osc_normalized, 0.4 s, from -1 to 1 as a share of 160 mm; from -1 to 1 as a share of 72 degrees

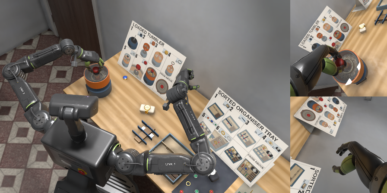R 498 -329 358, 64 -54 -54, 64 77 0, 46, tips 15 16 124, 24 77 125, 6 77 126, -10 40 66, -21 39 60. L 475 225 186, 3 -2 -100, -63 78 -4, 26, tips 20 -29 124, 24 -69 125, 5 -72 125, -10 -41 60, -21 -40 55. Base. Camera -410 -533 1522, 51 26 -82, 44 -90 -1

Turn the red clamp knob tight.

[0.003, 0.001, -0.001, 0.000, 0.000, 0.000, 0.05, 0.000, 0.000, 0.000, 0.000, 0.000, 0.000, 0.000, 0.000, 0.000, 0.000, 0.000, 0.000, 0.000, 0.000, 0.000, -0.001, 0.006, -0.004, 0.003, 0.002, -0.397, 0.85, -0.008, -0.001, 0.002, 0.000, 0.000, 0.000, 0.000, 0.000, 0.000, 0.001, -0.003, -0.017, -0.004, 0.003, -0.008, 0.000, 0.000, 0.000]
